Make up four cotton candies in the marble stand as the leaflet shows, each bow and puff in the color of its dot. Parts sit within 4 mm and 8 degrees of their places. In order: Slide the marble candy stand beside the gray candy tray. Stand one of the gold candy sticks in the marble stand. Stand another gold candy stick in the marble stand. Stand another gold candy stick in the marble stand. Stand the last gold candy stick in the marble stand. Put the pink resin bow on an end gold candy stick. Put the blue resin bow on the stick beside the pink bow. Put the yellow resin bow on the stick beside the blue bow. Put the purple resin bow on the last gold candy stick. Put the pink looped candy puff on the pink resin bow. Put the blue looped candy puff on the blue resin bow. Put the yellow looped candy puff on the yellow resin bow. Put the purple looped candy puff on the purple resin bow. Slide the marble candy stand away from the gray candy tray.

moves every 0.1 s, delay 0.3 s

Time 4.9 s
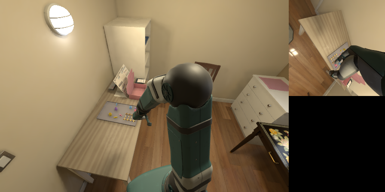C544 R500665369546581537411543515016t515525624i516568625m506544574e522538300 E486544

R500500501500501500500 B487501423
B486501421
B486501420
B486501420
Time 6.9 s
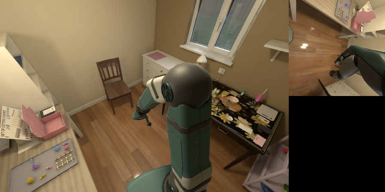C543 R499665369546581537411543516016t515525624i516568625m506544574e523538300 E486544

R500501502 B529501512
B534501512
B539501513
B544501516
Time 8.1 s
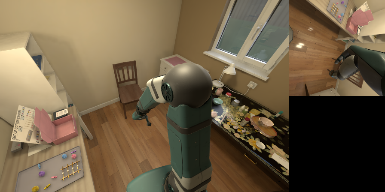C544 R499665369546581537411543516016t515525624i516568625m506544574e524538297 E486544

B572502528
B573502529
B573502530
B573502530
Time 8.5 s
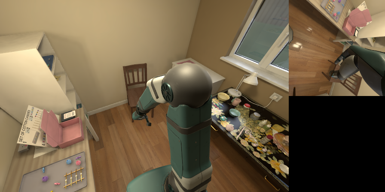C544 R499665369546581537411543516016t515525624i516568625m506544574e524538296 E486544

B573502529
B572502529
B571502528
B569502527
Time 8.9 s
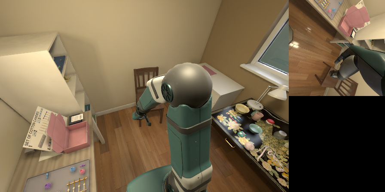C544 R499665369546581537411543516016t515525624i516568625m506544574e524538296 E486544

B567502526
B564502526
B561502524
B558502522
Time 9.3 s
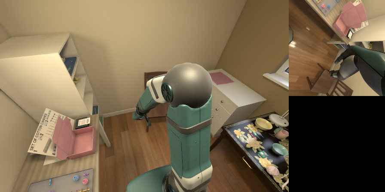C544 R499665369546581537411543516016t515525624i516568625m506544574e523538300 E486544

B554501520
B550501519
B546501518
R501500499 B541501516
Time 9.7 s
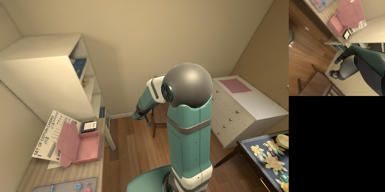C544 R499665369546581537411543516016t515525624i516568625m506544574e524538297 E486544

B536501513
B530501511
B525501508
B520500505
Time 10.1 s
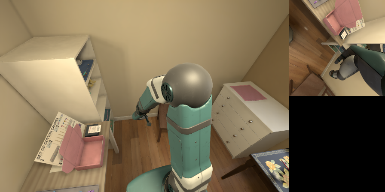C544 R499665369546581536411543516016t515525624i516568625m506544574e524538298 E486544

B515500503
B509500503
hold
B502500506
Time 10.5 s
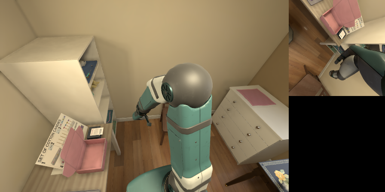C544 R500665369546581537411543516016t515525624i516568625m506544574e523538299 E486544

B505500512
B510500519
B514501524
R499500501 B518501530
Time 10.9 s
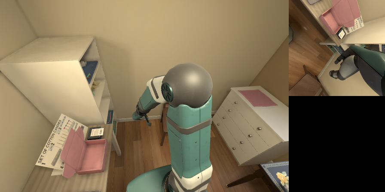C543 R499665369546581537411543516016t515525624i516568625m506544574e523538300 E486544

B521501535
B525501540
B528501545
B531502551
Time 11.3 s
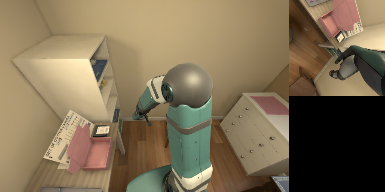C544 R499665369546581537411543516016t515525624i516568625m506544574e524538299 E486544

B534502557
R499500500 B537502561
B539502566
B542503571
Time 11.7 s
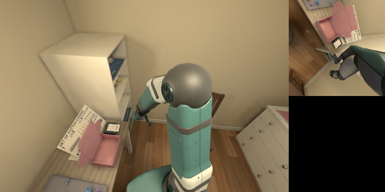C544 R499665369545581537411543516016t515525624i516568625m506544574e524538298 E486544

B544503575
B545503577
B546504580
R499500499 B547504582
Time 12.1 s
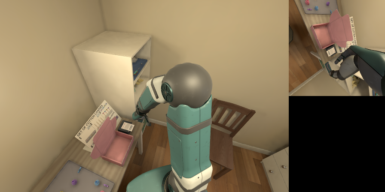C544 R499665369545581537411543516016t515525624i516568625m506544574e524538298 E486544

B548504581
B549504581
B549504583
B548504583
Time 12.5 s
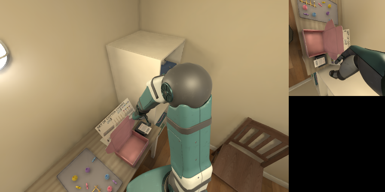C544 R499665369545581537411543516016t515525624i516568625m506544574e525538298 E486544

B548504582
B547504580
B546504578
B544504574
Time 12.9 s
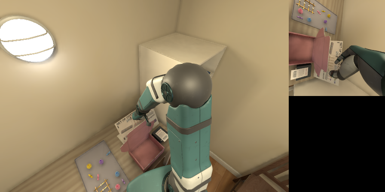C544 R499665369545581537411543515016t515525624i516568625m506544574e525538298 E486544

B542504570
B540504567
B538503562
B535503556
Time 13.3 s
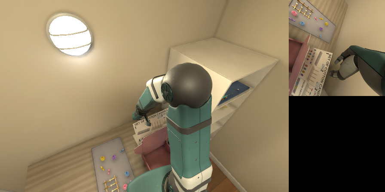C544 R499665369545581537411543515016t515525624i516568625m506544574e524538298 E486544

B532503551
B529502545
R501499499 B526502538
B523502533
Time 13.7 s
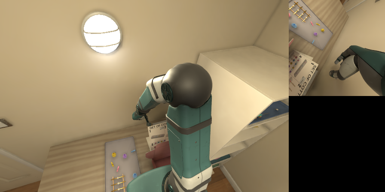C544 R499665369545581536411543515016t515525624i516568625m506544574e524538298 E486544

B520501527
B516501521
R500500500 B511501516
B507501512
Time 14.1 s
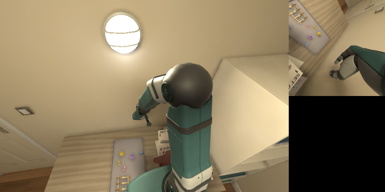C544 R499665369546581537411543516016t515525624i516568625m506544574e524538299 E486544

B504501507
hold
hold
hold
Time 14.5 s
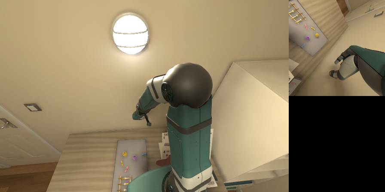C544 R499665369546581537411543516016t515525624i516568625m506544574e523538300 E486544

hold
hold
hold
R501500500
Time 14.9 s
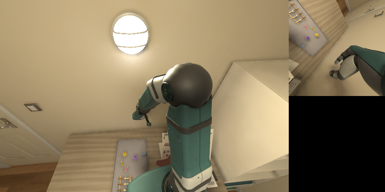C544 R499665369546581537411543516016t515525624i516568625m506544574e523538300 E486544

hold
hold
hold
R500502500 B500500500
R500506500e500506500
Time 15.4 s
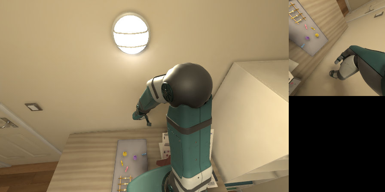C544 R499665369546581537411543516016t515525624i516568625m506544574e523538300 E486544

R500513500e500513499
R500519500e500519500
R500523500e499521503
R500524500e499521503
R500522500e499521502
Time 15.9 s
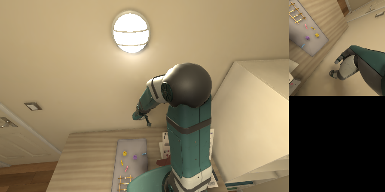C544 R499665369546581537411543516016t515525624i516568625m506544574e523539300 E486544

R500519500e500520499
R500520500e500520500
R500519500e500520499
R500520500e500520500
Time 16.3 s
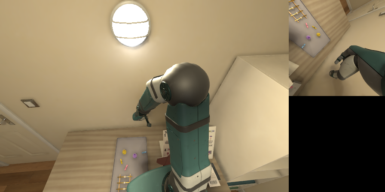C544 R499667369546581537411543516016t515525624i516568625m506544574e522540301 E486544

R500520500e500520500
R500519500e500520499
R500519500e501520499
R500520500e500520500
